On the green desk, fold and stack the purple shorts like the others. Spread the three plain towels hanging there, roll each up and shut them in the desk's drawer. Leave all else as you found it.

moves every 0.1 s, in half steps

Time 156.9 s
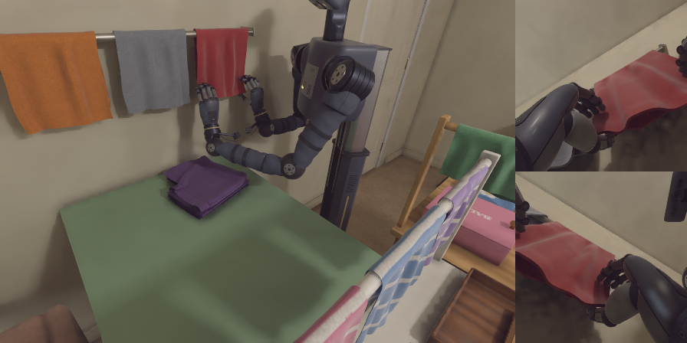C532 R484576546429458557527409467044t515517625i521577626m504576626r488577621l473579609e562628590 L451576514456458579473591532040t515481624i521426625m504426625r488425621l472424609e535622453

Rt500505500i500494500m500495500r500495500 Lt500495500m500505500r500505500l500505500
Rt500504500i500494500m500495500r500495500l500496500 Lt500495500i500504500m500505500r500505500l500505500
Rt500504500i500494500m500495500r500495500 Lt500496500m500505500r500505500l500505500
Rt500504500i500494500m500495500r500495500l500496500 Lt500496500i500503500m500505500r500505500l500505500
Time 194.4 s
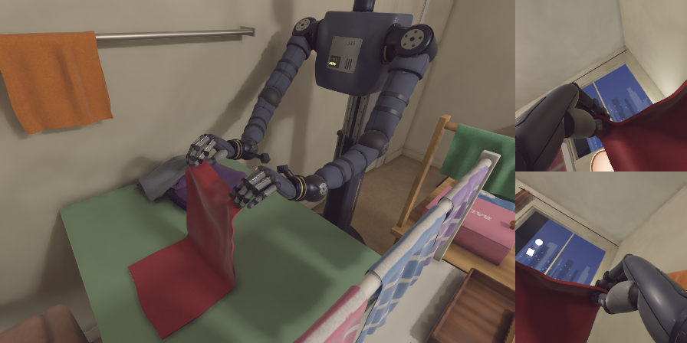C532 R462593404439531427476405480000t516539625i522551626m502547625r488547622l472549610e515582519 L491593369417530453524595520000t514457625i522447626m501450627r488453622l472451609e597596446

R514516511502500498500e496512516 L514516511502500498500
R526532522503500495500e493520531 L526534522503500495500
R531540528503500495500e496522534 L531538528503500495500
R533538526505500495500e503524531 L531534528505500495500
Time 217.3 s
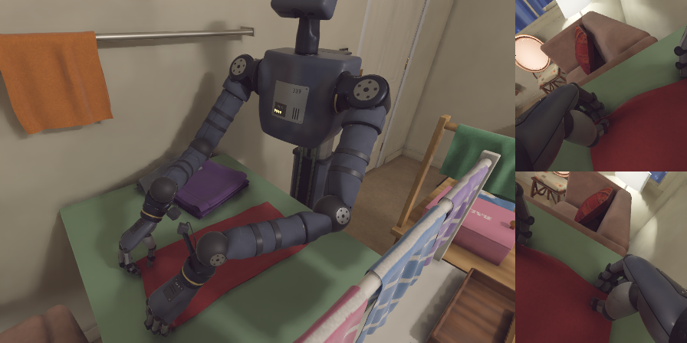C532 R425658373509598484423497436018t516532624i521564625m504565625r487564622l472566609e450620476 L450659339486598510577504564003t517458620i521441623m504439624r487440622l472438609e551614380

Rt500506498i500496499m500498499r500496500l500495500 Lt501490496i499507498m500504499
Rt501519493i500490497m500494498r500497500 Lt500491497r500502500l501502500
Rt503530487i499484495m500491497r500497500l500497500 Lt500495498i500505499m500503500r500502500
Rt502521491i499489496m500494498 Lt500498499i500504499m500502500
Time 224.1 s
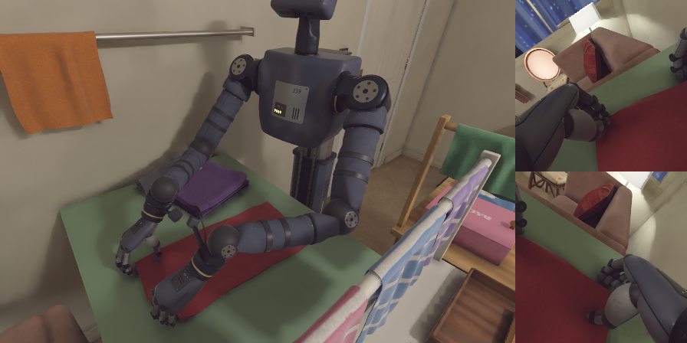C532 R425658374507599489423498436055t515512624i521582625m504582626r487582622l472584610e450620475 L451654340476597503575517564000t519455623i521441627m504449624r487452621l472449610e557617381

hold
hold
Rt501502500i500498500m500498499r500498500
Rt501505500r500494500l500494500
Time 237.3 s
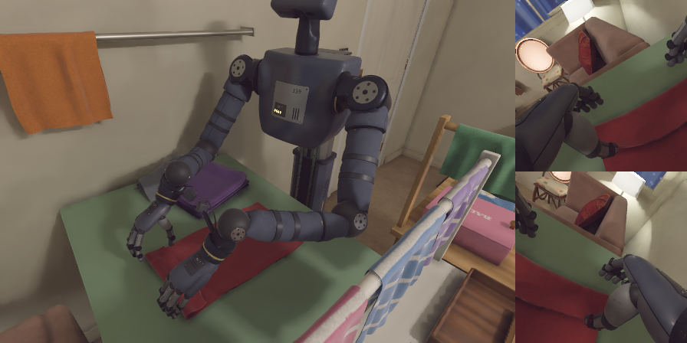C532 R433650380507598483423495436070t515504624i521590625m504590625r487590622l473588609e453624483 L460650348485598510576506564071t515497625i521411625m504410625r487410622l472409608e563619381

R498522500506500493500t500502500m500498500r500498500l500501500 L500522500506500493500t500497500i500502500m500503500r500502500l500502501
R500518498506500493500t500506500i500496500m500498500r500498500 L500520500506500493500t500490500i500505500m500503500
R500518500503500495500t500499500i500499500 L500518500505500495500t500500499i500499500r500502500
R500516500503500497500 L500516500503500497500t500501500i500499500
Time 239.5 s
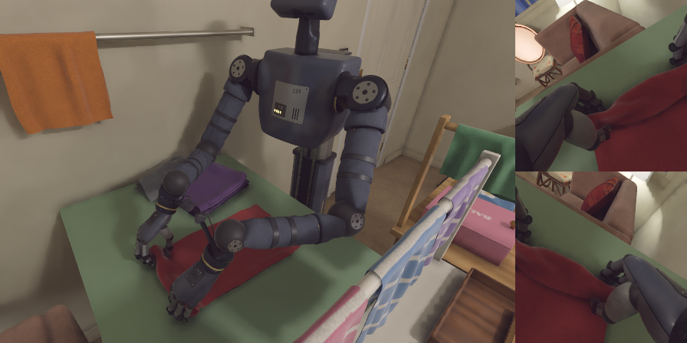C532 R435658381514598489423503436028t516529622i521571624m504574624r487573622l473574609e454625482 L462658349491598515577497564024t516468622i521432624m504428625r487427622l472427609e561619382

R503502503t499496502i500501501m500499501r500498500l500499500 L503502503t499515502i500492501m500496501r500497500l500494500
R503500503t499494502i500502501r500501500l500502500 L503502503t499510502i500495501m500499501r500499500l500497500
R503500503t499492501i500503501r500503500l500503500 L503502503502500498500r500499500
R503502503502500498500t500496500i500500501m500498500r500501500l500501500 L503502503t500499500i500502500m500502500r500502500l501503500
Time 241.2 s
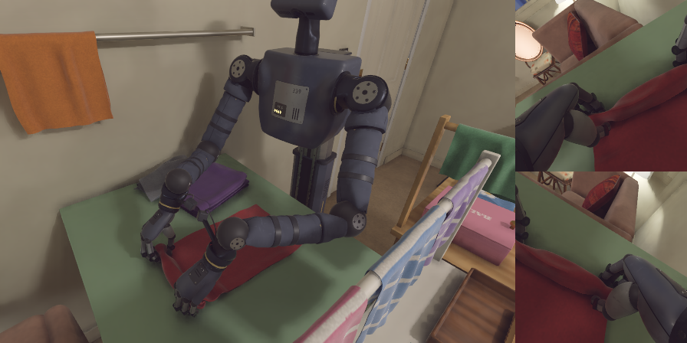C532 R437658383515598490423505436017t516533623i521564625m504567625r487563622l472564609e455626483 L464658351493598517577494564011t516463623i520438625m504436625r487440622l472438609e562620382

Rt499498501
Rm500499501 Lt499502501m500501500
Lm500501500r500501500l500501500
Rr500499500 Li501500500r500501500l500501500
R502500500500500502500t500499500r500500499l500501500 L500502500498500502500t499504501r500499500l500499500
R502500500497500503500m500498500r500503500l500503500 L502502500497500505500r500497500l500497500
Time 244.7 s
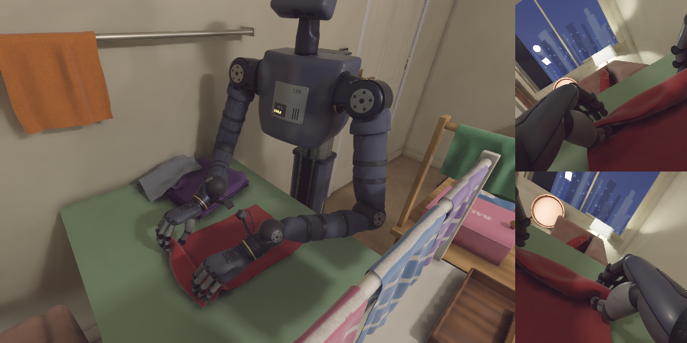C532 R442654388474586455433451444020t515530624i521565625m504565625r487565622l472567609e468634504 L469654355451585482566550556018t515470624i521436626m504436625r487438622l472436609e586631400

R505498503516500483500t500494500i500504500m500504500r500504500l500504500 L505498505515500481500r500494500
R507500506514500483500i500503500r500503500l500504500 L507498506514500483500t500506500i500495500m500495500r500494500l500494500
R507498506512500484500t500497500i500504500m500504500r500504500l500504500 L507500506514500485500t500504500i500497500m500497500r500497500
R508500508514500485500t500497500i500504500m500504500r500504500l500504500 L509502506514500485500t500506500i500495500m500495500r500495500l500494500
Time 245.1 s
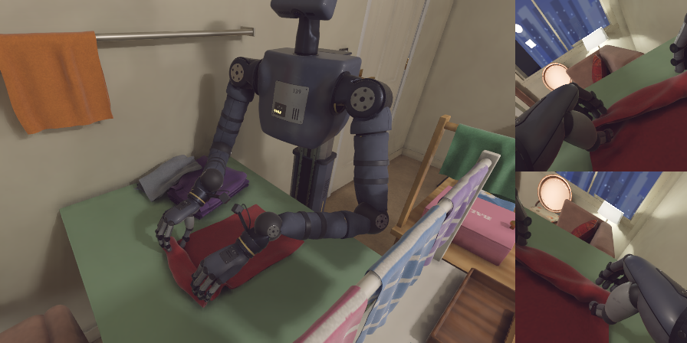C532 R444654389486593465428466440030t515524624i521570625m504570625r487570622l472572609e465633501 L471654357463592492572534561028t515475625i521431626m504431625r487431622l472429609e585629394

R510502509514500485500t500496500i500504500m500504500r500505500l500504500 L510502509512500484500t500503500m500497500r500497500l500497500
R512502509513500487500t500496500i500504500m500504500l500504500 L512500511512500484500t500505500i500495500m500495500r500495500l500495500
R512500511511500486500t500496500i500503500r500503500l500503500 L514500511511500486500
R514500511509500490500 L514500511509500490500t500504500i500497500m500497500r500497500l501497500
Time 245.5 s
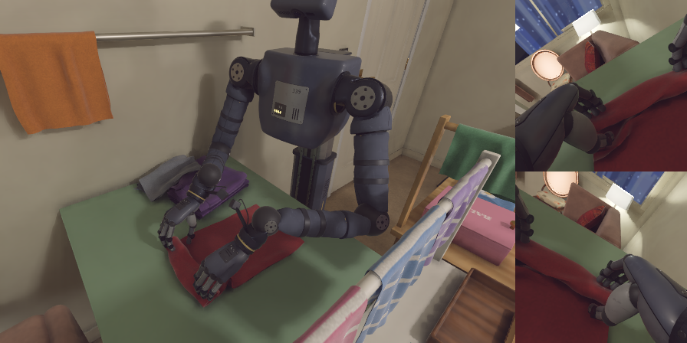C532 R447655392496597474425480437040t515520624i521575625m504575626r487575622l472577609e464633499 L474655359474596501575520563038t515479624i521426626m504426625r487426622l472423609e583627391

R515500514505500495500i500501500m500501500l500502500e497498503 L513498513506500493500t500503500i500498500m500498500r500498500l501498500
R517500514503500497500i500501500r500501500 L515498514
R517500514503500497500t500499500i500501500m500501500 L517500514503500497500i500499500m500499500r500499500l500499500
R517500516503500495500 L519500515505500495500
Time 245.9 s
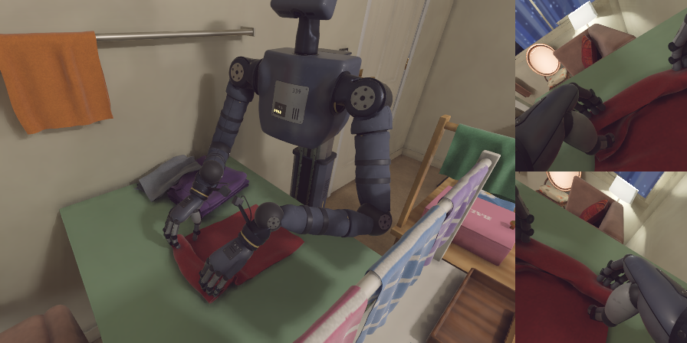C532 R451655395500597477424485437043t515518624i521576625m504576626r487576622l472579609e465633500 L478655362477597504575515564043t515482624i521424626m504424625r487424622l473422609e585627391

R517500516503500495500i500501500r500501500 L519500515t500501500i500499500m500499500r500499500
R519500517505500497500 L519500517503500497500l500499500
R519500515505500497500 L517500516503500497500
R510500509 L510500509t500501500
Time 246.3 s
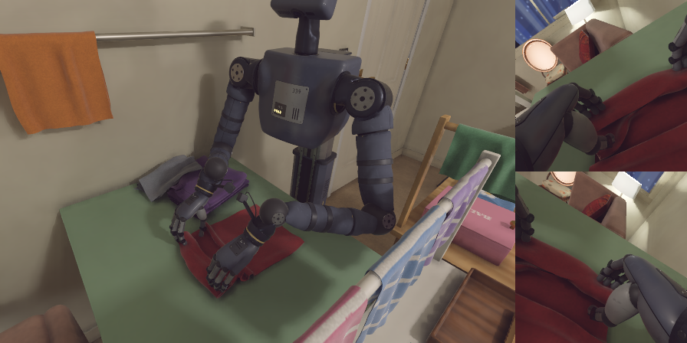C532 R455655398503598480424489436044t515518624i521577625m504577626r487577622l472579609e466633501 L482655366480598506576511564044t515482624i521423626m504423625r487423622l473421609e588627392

L503500503
R500500500
hold
R498500498500500498500t501501500m500499499r500496500l501497500 L498500498502500498500t500498500i500502500m500501500r500504500l500504500
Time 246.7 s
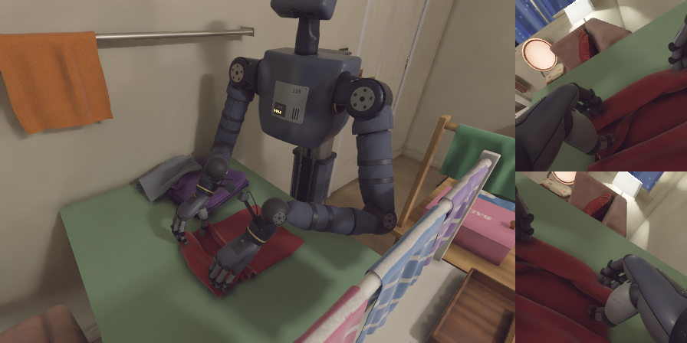C532 R455655399503598480424490436044t515518624i521577625m504577626r487577622l472579609e467633502 L482655366480598506576511564044t515482624i521423626m504423625r487423622l473421609e589627392

R492498492506500491500i500499500r500499500l501499500 L492498492506500491500t500499500i500501500r500501500l500501500
R484498488511500486500t500501500i500499500m500499500r500497500l500497500 L485498486512500484500r500503500l500503500
R481500485514500483500t500505500i500498500m500499500r500496500l500496500 L479498485514502483500t500494499i500504499m500502499r500505500l500505500e454484467
R481498483514500485500t499500500i500500501m500501500r500499500l500499500 L479498483514500485500t501489498i500506499m500503499e456484469
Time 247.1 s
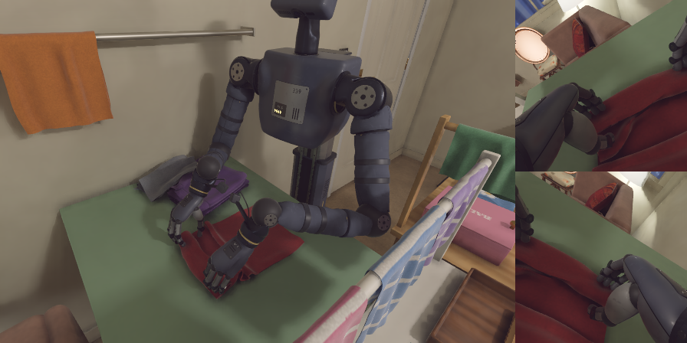C532 R453655397512598487423501436041t515519624i521576625m504575625r487574622l472575609e464632496 L480655364490598514577499564040t515480624i521425625m504424625r487427622l473425610e581625387

R481496483509500490500t500505500i500497500m500499500r500497500l500497500 L481496483509500490500t501488498i500507499m500504499
R481496483503500495500t500499500i500499500r500502500l500503500 L481496485t500505501i500498501m500500501r500496500l500496500
R479498483 L481498483502500498500
R485498486500500498500 L484498488
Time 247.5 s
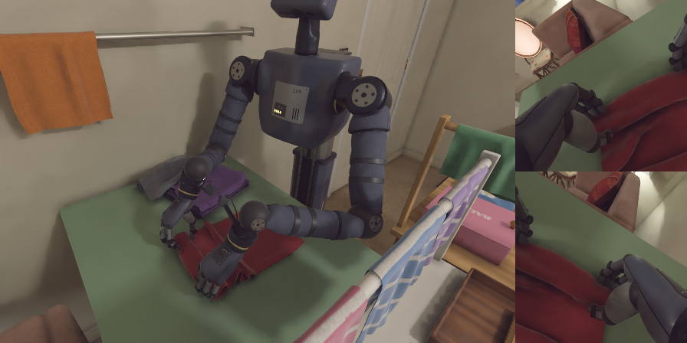C532 R449654393517598492424508436039t515521624i521574625m504575625r487574622l472576609e461630490 L476654361495598519576492564036t516478624i521427626m504426625r487427622l473424610e574623383

Li500498500m500499500
R498500500t500499500
L502500500
R500498500t500497500i500503500m500503500r500503500l500503500 L500498500t500503500i500497500m500497500r500497500l500497500
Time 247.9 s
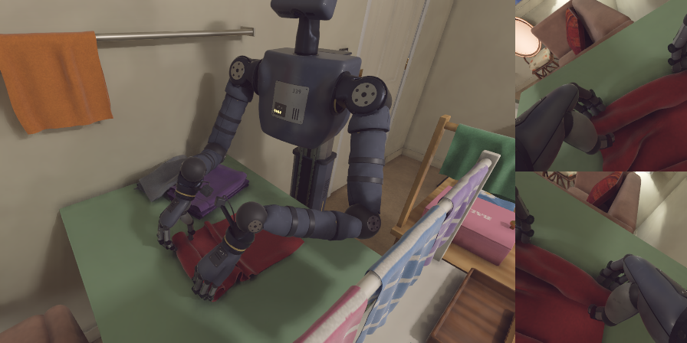C532 R448654392518598492424509436040t515519624i521574625m504575625r487575622l472577609e461630489 L475654360495598519576492564040t515481625i521425626m504425625r487425622l473423610e573622383

R500494500498500502500 L500496500498500502500
R500494500497500505500t500495500i500505500m500505500r500506500l500505500 L500494500497500503500t500505500i500495500m500495500r500495500l500495500
R500496502497500505500 L502494498497500503500
R502496500497500503500t500494500i500505500m500505500r500505500l500505500 L500496498495500505500t500505500i500495500m500495500r500495500l500495500
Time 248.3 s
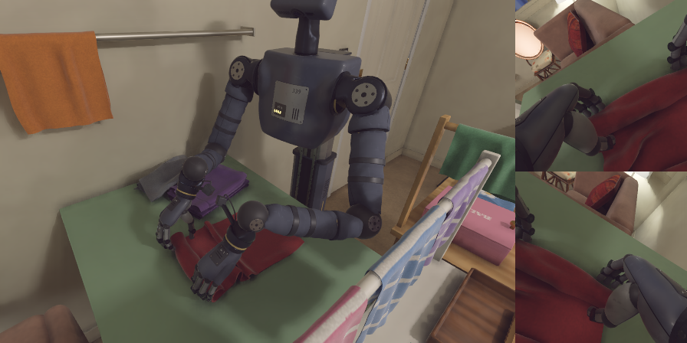C532 R448653392515598490423506436049t515515624i521579625m504579625r487580622l472582609e461630490 L475653360493598517576494564050t515485625i521421626m504421625r487420622l472418610e574623383

R500498500497500505500i500504500 L498498500495500505500
R498500498t500495500i500505500m500505500r501505500l500504500 L498500500t500505500i500495500m500495500r500495500l500495500
R497506497t500496500i500504500m500504500l501502500 L498504498t500504500i500496500m500496500r500496500l500497500
R497510497t500495500i500505500m500505500r500505500l500504499 L497510497t500506500i500495500m500495500r500495500l500496499
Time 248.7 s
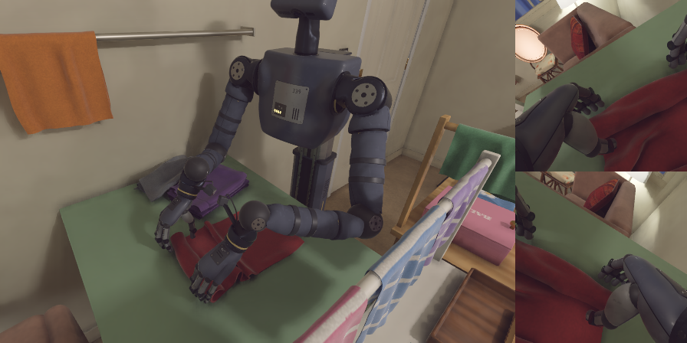C532 R447653392513598489423503436060t514509624i521585626m504585625r488585622l472587609e461630490 L474653359491598515577497564060t515491625i521415626m504415625r487415622l472412610e575623384

R497512497t501495500i500504500m500504500r500504500l500504499 L497512497i500496500m500496500r500495500l500497499
R498512498t501497500l500501500 L497512497r500497500
R498512500500500498500 L498512500500500498500
R500510500502500498500l501500500 L500512500
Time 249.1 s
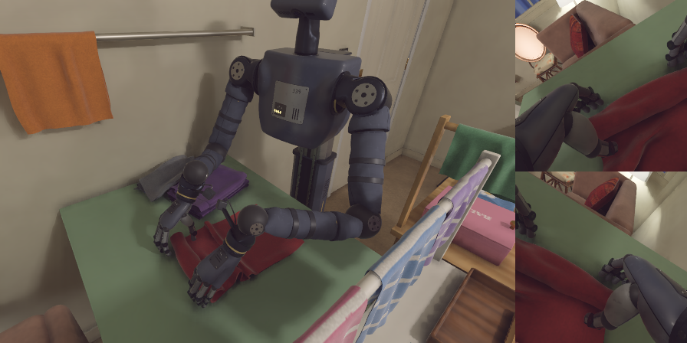C532 R447656391514598489423503436068t515505624i521588626m504589625r488589622l473590609e462631490 L474656359492598515577497564068t515495625i521412626m504411625r487411622l472409609e574623384

R500508500502500498500l500501500 L500508500502500498500
R500506498 L500506500
R498504500500500498500 L500504500500500498500
L500502500
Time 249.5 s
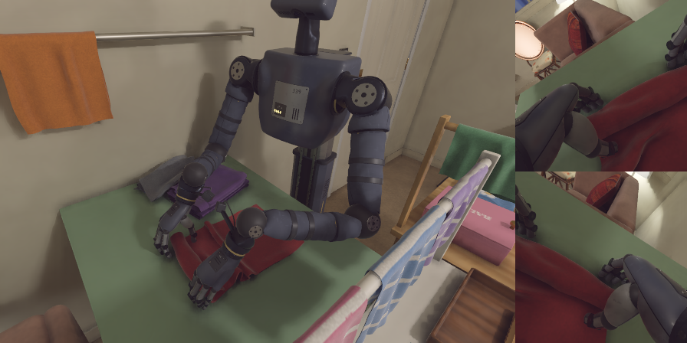C532 R447658391515598490423505436068t515505624i521588626m504589625r488589622l472591609e462630490 L474658359493598516577495564068t515495625i521412626m504411625r487411622l472409609e573623384

hold
hold
Rt500501500r500497500l500497500 Li500499500r500504500l500503501
Rt500506500i500498500m500498500r500494500l500495500 Lt500496500i500501500m500501500r500505500l500505501
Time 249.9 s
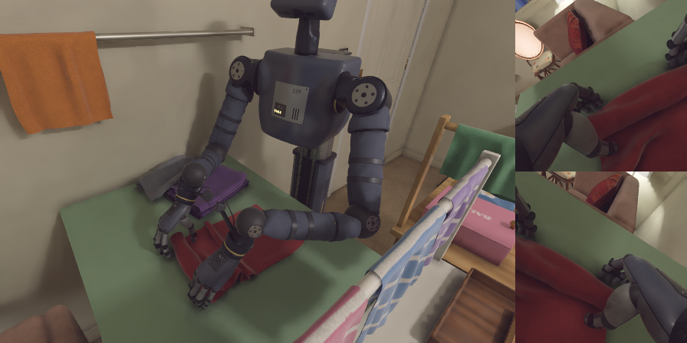C532 R446657391515598490423505436068t515505624i521588626m504589625r488588622l473588609e462630490 L474658359493598516577495564069t515495625i521411626m504411625r487413622l472411609e573623384

R500500500502500498500t500504500i500497500m500497500r500497500l500498500 L500500500502500498500t500491500i500504500m500503500
Rt500505500i500496500m500495500r500495500l500495500 Lt500491500
R500498500500500498500t500505500i500496500m500495500r500495500l500495500 L498500500500500498500t501488499i500507499m500505499r500503500l500502500
R500498500500500498500i500492500m500492500l500495500 L500500500500500498500t500492499m500505499r500505500l500504500
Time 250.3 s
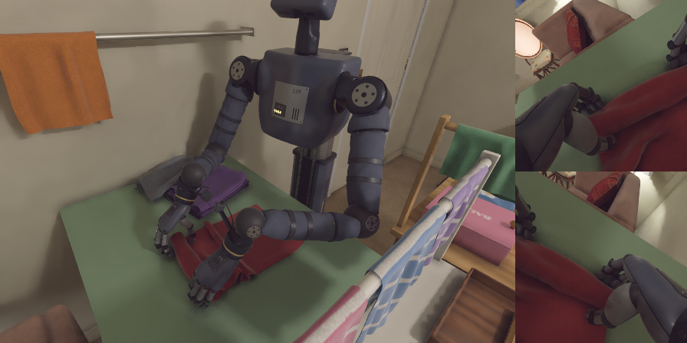C532 R447657391516598491423507436056t516512624i521583626m504583625r488581622l473582609e461630490 L474658359494598517576493564051t516483624i521418625m504416625r487417622l472415610e573623384

R500500500502500498500t500504500i500495500m500495500r500495500l500496500 L500500500502500498500t500490499i500508500m500507500r500506500l500506500
R500500500502500498500t499504500i500495500m500495500r500495500l500495500 L500498500502500498500t500490499i500508500m500508500r500507500l500507499
R500500500502500498500t499504500i500495500m500495500r500495500l500495500 L498498500502500498500t501491499i500508500m500507500r500506500l500506499
R500500500503500497500t500504500i500495500m500495500r500495500l500495500 L500500500503500497500t501491498i500507499m500507499r500507500l500506500
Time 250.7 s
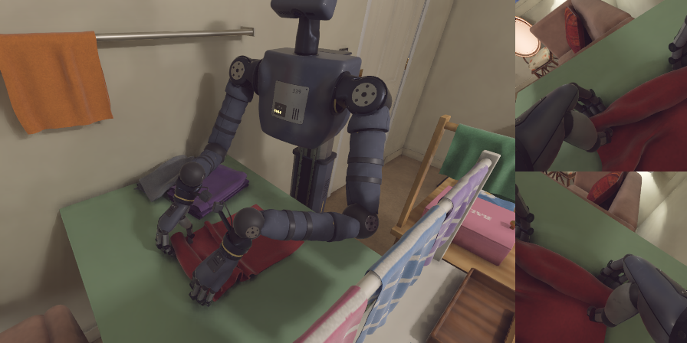C532 R447657391518598493424509436044t515517624i521576626m504576625r488575622l473576609e461630489 L474657359496598519576491564031t516472623i521427625m504425625r487425622l472424609e572623384

Rt500504500i500495500m500495500r500495500e489494495 L500500500t500493498i500507499m500507499r500507500l500506500
R498500500503500497500t500504500i500494500m500495500r500495500l500495500 L498500500502500498500t500494499i500506499m500506500r500506500l500505500
R498500500t500504500i500494500m500495500r500496500 L498500500503500497500t500496499i500505499m500505500r500505500l500504500
R498500498501500496500t500504500i500494500m500495500r500495500l500495500 Lt500496500l500504500
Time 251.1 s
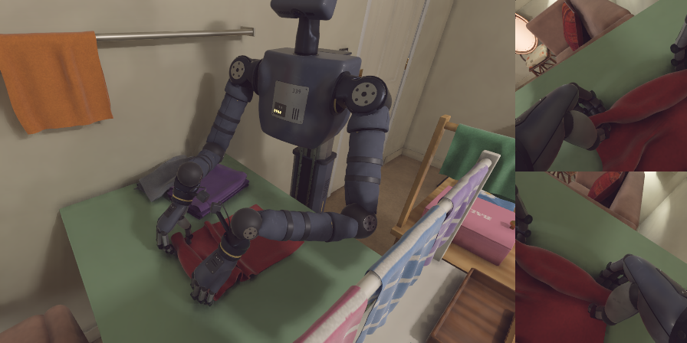C532 R446657391520598494424512436033t515521624i521569626m504569625r488569622l472571609e460629488 L473657359498598521576488564017t516465621i521434624m504432624r487433622l472430609e570622383

R500500498503500497500t500505500m500496500 L500498500503500497500t500496500i500503500m500503500r500504500l500504500
R500498500t500505500 L500500500i500503500m500503500
Rt500505500 L498500498t500497499i500504500m500503500r500503500l501503500
Rt500505499i500496499m500498500r500494500l500494500 Lt500497499i500504500m500504500r500503500l501503500
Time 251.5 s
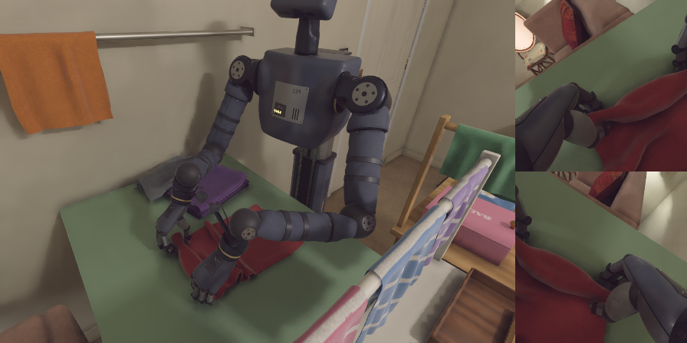C532 R446657391521598496424514436024t515527624i521566626m504566625r488566622l472568609e459629487 L473657358499598522576486564009t516461621i521438624m504436624r487436622l472434609e569622383

R500500500t501510497i500492498m500496499r500493500l500493500 Lt500498500i500502500r500503500l500503500
Rt501511497i500491498m500496499 Lt499501501r500503500l500503500
Rt500507498i500495499r500497500l500497500 Lt499504502i500499501r500503500l500503500
Rt500502500i500498500r500498500 Lt499505502
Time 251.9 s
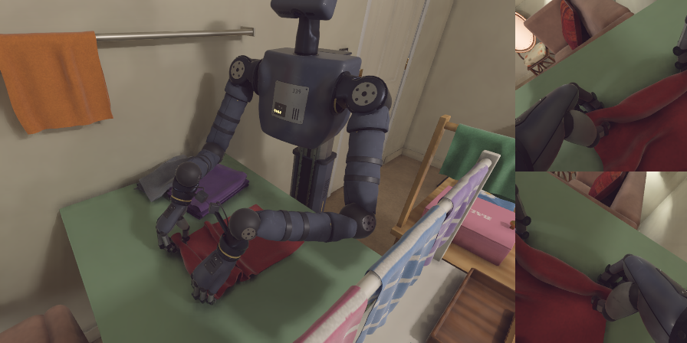C532 R446657391521598496424514436012t516534623i521559624m504563624r488559622l472561609e459629487 L473657358499598522576486564009t516462622i521438624m504438624r487440622l472438609e569621383

Rt499499500m500499500r500498500l500498500 Li500499501m500500501l500502500
Rt499498501i500500501r500498500 L502500500t500503501r500502500
Rr500498500 Ll500501500
Rt499499500l500499500 Lm500501500l500501500
Rr500498500l500499500 Ll500501500
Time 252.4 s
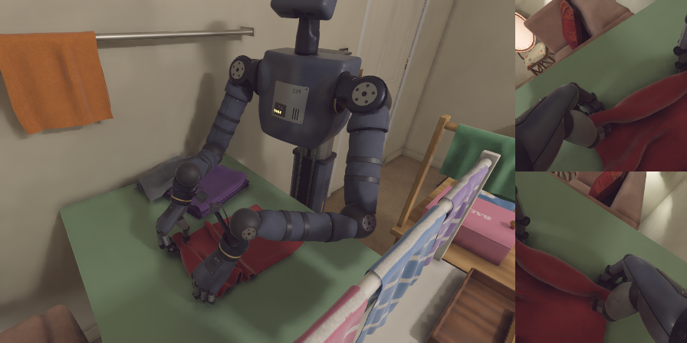C532 R446657391521598496424514436016t515530624i521560625m504562625r488557622l472559609e459629487 L473657358499598522576486564013t515466624i521438625m504438625r487442622l472440609e570622383

Rm500499501 Lt500501500
R500498500t500500501r500500499 L500498500
R498494500497500503500i500501500m500501501r500504500l500503500 L500494500497500503500t500503500i500499500m500499500r500497500l500497500
R498490498494500507500i500502500m500501500r500506500l500506500e494498509 L498490500494500507500t500503501r500495500l500495500
R497486497492500506500i500503500r500506500l500507500 L497488497492500508500m500498500r500494500l500494500
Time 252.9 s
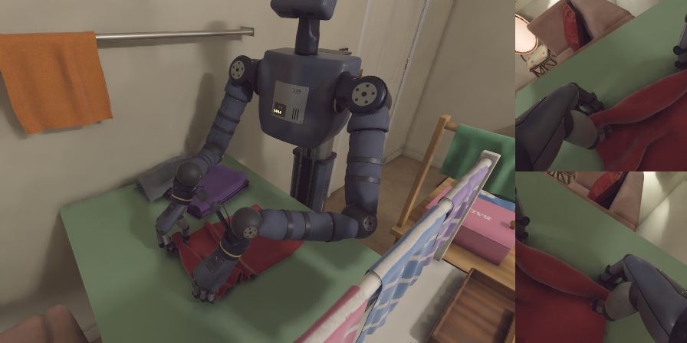C532 R446656391519598494424510436017t515530625i521561625m504563626r488560622l472561609e459629488 L473656358497598520576490564016t515468624i521437625m504438625r487440622l472438609e571622383

R493480494492500508500 L493482494492500508500m500499500
R490476491491500510500 L488476491491500510500
R485470486491500512500 L483470486491500510500
R477466483491500512500 L480466481491500510500
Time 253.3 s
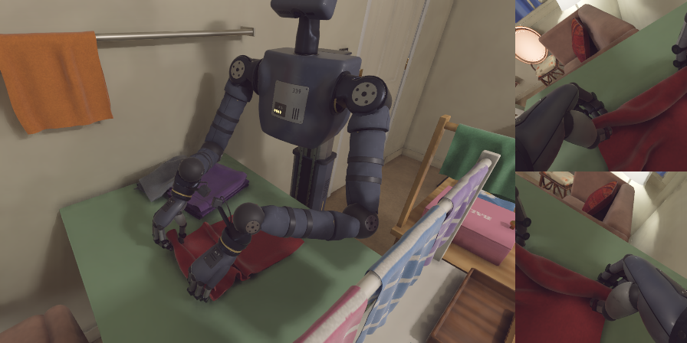C532 R443651388511599487423500436018t515530625i521563625m504563626r488563622l472566609e458628488 L470651356489599514577499564018t515470625i521437625m504437625r487436622l472434609e571622383

R474470480491500510500 L476466480491500512500
R472476477490500510500 L472476479489500512500
R472486477490500510500 L472486477491500510500
R472494479494500509500 L472494477494500509500
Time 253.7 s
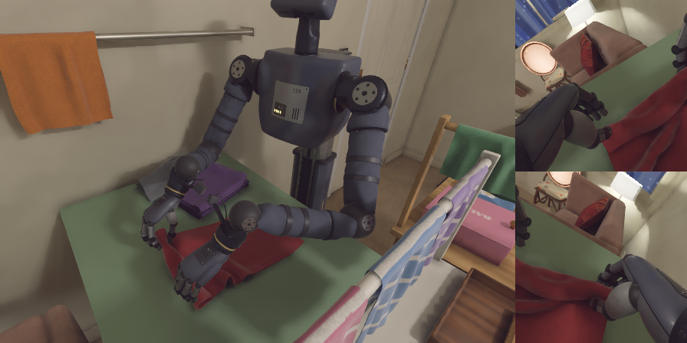C532 R437646383504598480424490436018t515530625i521563625m504563626r488563622l472566609e456627486 L464646351481598507576510564018t515470625i521437625m504437625r487436622l472434609e568621382

R472498477494500509500t499501500 L473500475494500509500
R471502475494500507500 L473504475492500506500
R471506475494500507500 L471504475492500506500
R469508474492500506500 L469506474494500507500
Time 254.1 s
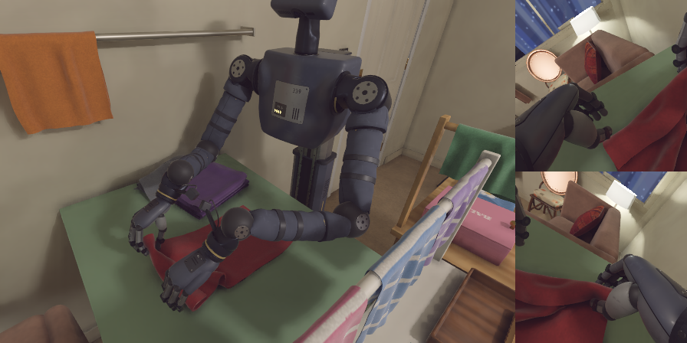C532 R430646378498597476425483437018t515530625i521563625m504563626r488563622l472566609e454625483 L458646345476597502576518563018t515470625i521437625m504437625r487436622l472434609e564619381

R467512472492500506500t500502499 L467512474494500507500
R467516472494502507500 L465516472494500509500
R474514478494502507500 L474514478494500507500
R488506491497500503500
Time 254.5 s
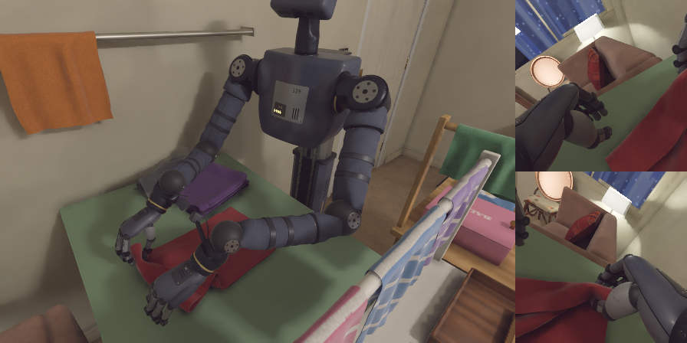C532 R423649371493596472425476438017t515531624i521563625m504563626r488563622l472566609e454624480 L450649339471596498575524562018t515470625i521437625m504437625r487436622l472434609e558618381

L498500500
R502498502
hold
hold
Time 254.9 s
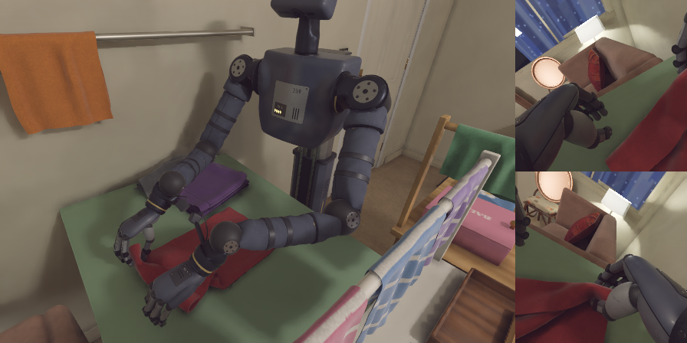C532 R423649372493596472425476438017t515531624i521563625m504563626r488563622l472566609e454624480 L450649339470596498575525562018t515470625i521437625m504437625r487436622l472434609e558618382

hold
L513492513500500502500t500504500i500496500m500496500r500496500l500496500
L527486525497500503500
L531488528t500507500i500493500m500493500r500493500l500493500
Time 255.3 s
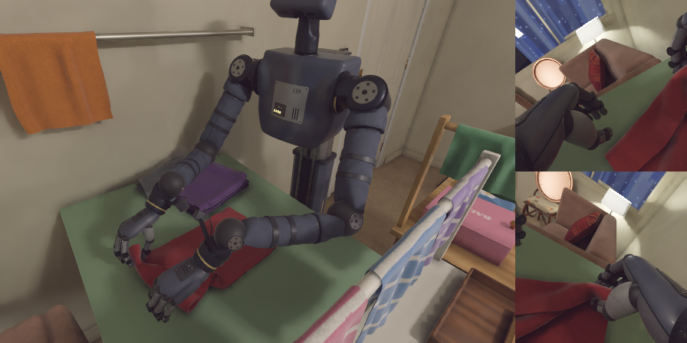C532 R423649371493596472425476438017t515531624i521563625m504563626r488563622l472566609e454624480 L453648342469595497574526562023t515472625i521434625m504434625r487433622l472431609e562620383

Rt500500501 L525490526497500503500t500503500i500497500m500497500r500497500l500497500
L521494523497500503500t500508500i500492500m500492500r500493500l500493500
L519498523497500503500t500503500i500497500m500497500r500497500l500497500
L516500518t500509500i500491500m500491500r500492500l501492500
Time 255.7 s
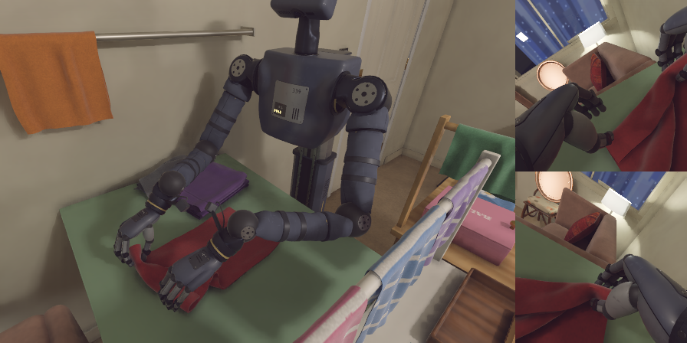C532 R423649371493596472425476438018t515530625i521563625m504563626r488563622l472566609e454624480 L458646347467594494573530561037t515479625i521427625m504427625r487426622l472424609e568623386

R500500500 L513500515500500502500t500503500i500498500m500497500r500498499l500497500
R498506498502500498500t500501499 L511508513500500502500t500507500i500494500m500494500r500494499l500494500
R495512497505500495500e490492491 L509516512t500503500i500498500m500498500r501497500l500497500
R495516495506500493500 L508522510t500505500i500495500m500496500r501495500l500495500
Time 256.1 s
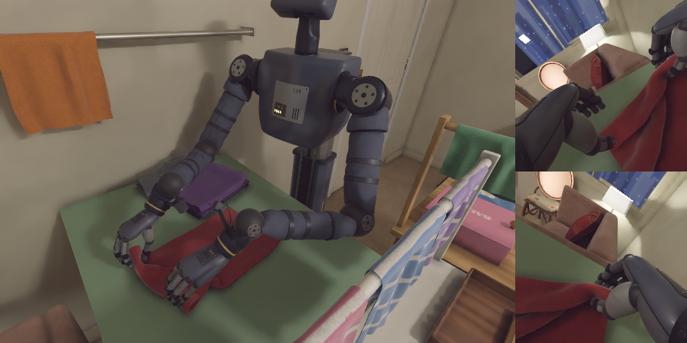C532 R423651371495596474425479437017t515531624i521563625m504563626r488563622l472566609e453623479 L461648350466594494573531561049t515485625i521421625m504421625r487420621l472418609e572625388

R493518496504500493500 L505522507i500497500r500497500e510504502
R497516497 L502522502
R498512500e490494500 L500520500
R500510500e485490503 L500516500
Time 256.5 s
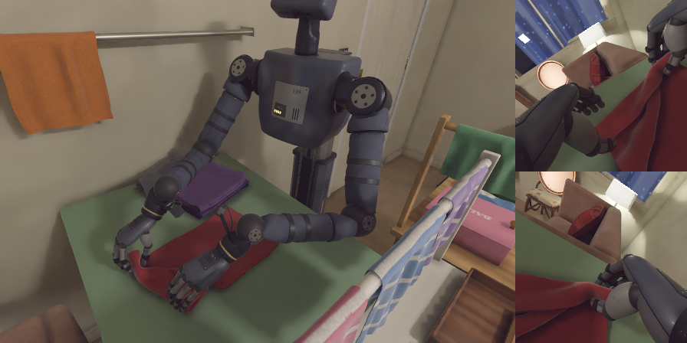C532 R422654370498597475424482437018t515531624i521563625m504563626r488563622l472566609e452622478 L461653351466594494573531561055t515488625i521418625m504419625r487418621l472415609e573626389

R500510500e487492503 L500514502
R502508500 L500514502
L500512500
R500502500 L500506498
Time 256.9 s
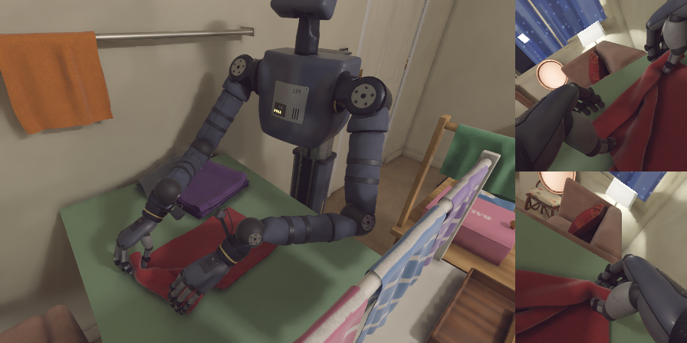C532 R422656371498597475424482437017t515531624i521563625m504563626r488563622l472566609e450621479 L461655351465594494573531561055t515488625i521418625m504419625r487418621l472415609e573626390

hold
hold
L500504500
hold
L497504495
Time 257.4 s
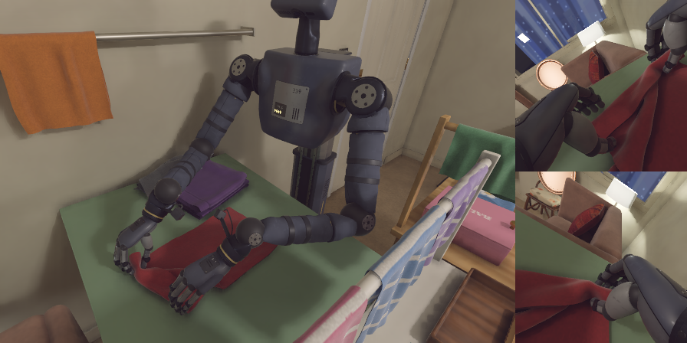C532 R422656371498597475424482437017t515531624i521563625m504563626r488563622l472566609e450621479 L461655351466594494573531561054t515488625i521418625m504419625r487418621l472415609e573626390

L489504487
L484504482t500501499
L484504480
L484504480
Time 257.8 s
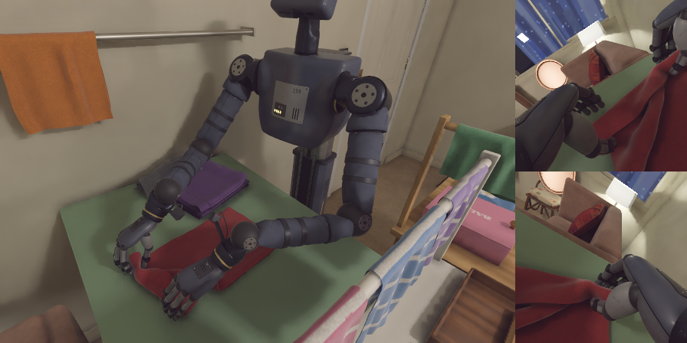C532 R422656371498597475424482437017t515531624i521563625m504563626r488563622l472566609e450621479 L458656347466594494573531561055t516489624i521418625m504419625r487418621l472415609e570625388

Rt501500500 L484504480t499500500
L484502480
L482502479t498499501
L482504479
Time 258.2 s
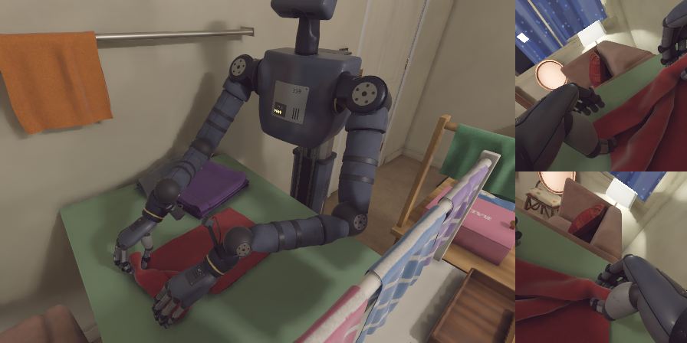C532 R422656371498597475424482437018t516530624i521563625m504563626r488563622l472566609e450621479 L454655343466594494573531561055t515489624i521418625m504419625r487418621l472415609e565623386

L484504480
Rt499500500 L484504480
R500502500 L484504480
L484504482
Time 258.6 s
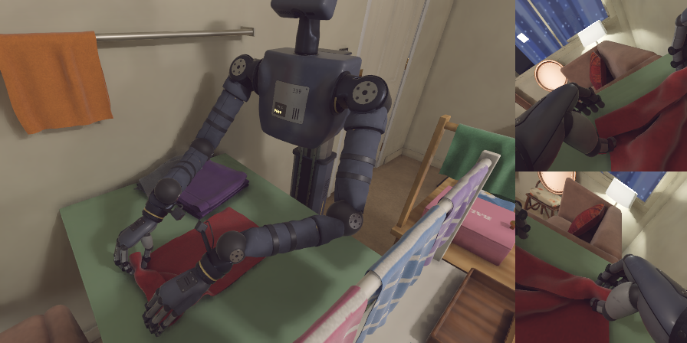C532 R422656371498597475424482437018t515530624i521563625m504563626r488563622l472566609e450621479 L451655339466594494573530561055t515488625i521418625m504419625r487418621l472415609e561621384

L484504482
L487504485
hold
hold
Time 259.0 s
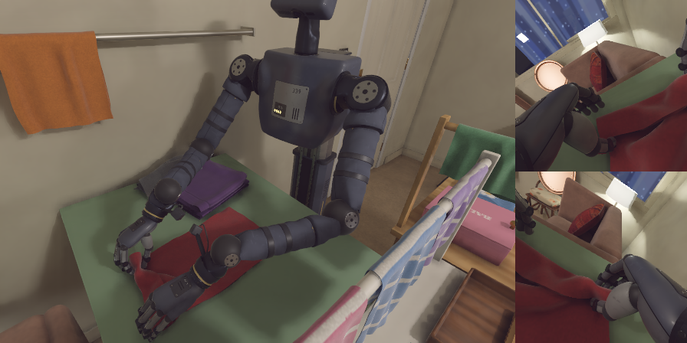C532 R422656371498597475424482437018t515530624i521563625m504563626r488563622l472566609e450621479 L448655336466594494573530561055t515488625i521418625m504419625r487418621l472415609e558619382

hold
R497500497t500497500i500503500m500503500r500503500l500503500 L500504498
R495500497500500502500t500496500i500504500m500504500r500504500l500504500
R495498495497500503500t500495500i500505500m500505500r500505500l500505500
R497498495497500503500t500497500
